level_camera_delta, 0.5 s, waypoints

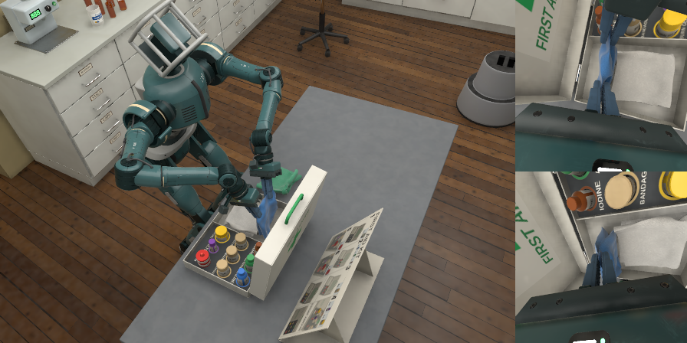R -94 1217 903, 39 92 -7, -82 38 43, 6. L -53 1217 985, 6 81 -58, -81 38 45, 5. Base. Camera 1343, -6 74 67, 100 8 0

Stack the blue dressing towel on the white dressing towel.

R435553535494501490501 L437552535494500490495 B500500500
